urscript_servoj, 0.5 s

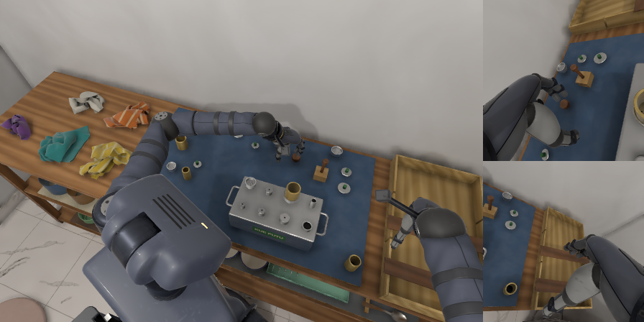R joints -14 127 26 113 101 -54 43, 509 -309 360, 0 0 -100, 100 0 0, 96, tips 15 -12 123, 21 106 124, 4 106 125, -13 107 122, -28 104 102. L joints 83 35 -78 95 63 -69 39, 614 89 203, -1 0 -100, -92 39 1, 62, tips 15 -8 124, 24 -85 126, 6 -85 125, -10 -40 65, -22 -40 58. Torso joints 705. Base. Camera 33 -200 1029, 44 39 -81, 65 -76 -1
servoj([-0.2498, 2.2205, 0.4514, 1.9708, 1.7708, -0.9339, 0.7579]) # right
rq_move(0) # right
set_thumb([0.015, -0.012, 0.123]) # right
set_index([0.021, 0.106, 0.124]) # right
set_middle([0.004, 0.106, 0.125]) # right
set_ring([-0.013, 0.107, 0.122]) # right
set_little([-0.028, 0.104, 0.102]) # right
servoj([1.4469, 0.6076, -1.3617, 1.6573, 1.0950, -1.2000, 0.6743]) # left
rq_move(90) # left
set_thumb([0.015, -0.008, 0.124]) # left
set_index([0.024, -0.085, 0.126]) # left
set_middle([0.006, -0.085, 0.125]) # left
set_ring([-0.010, -0.040, 0.065]) # left
set_little([-0.022, -0.040, 0.058]) # left
set_torso([0.705])
set_base([0.000, 0.000, 0.0000])

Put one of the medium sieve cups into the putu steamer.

servoj([-0.2515, 2.2201, 0.4505, 1.9713, 1.7690, -0.9324, 0.7585]) # right
servoj([1.3778, 0.5963, -1.3873, 1.3489, 1.0422, -1.0595, 0.6117]) # left
set_ring([-0.010, -0.040, 0.066]) # left
set_little([-0.021, -0.039, 0.060]) # left
set_base([0.000, 0.000, -0.0001])
